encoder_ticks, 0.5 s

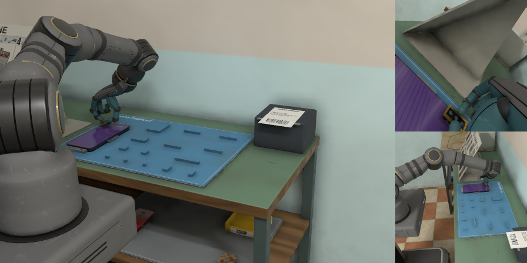R joints -38 74 -52 54 -87 -81 76, 553 259 841, -6 4 -100, -2 100 4, 6, tips 15 24 91, 15 50 92, 6 37 55. Torso joints 534. Base. Camera -392 -516 1278, 82 44 -36, 46 -89 -3
1612,2895,1461,2664,1054,1123,2912,6,15,24,91,15,50,92,6,37,55,534,0,0,2048

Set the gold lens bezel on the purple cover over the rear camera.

1636,2921,1467,2611,1049,1109,2934,7,15,24,91,15,51,92,6,37,55,534,0,0,2048
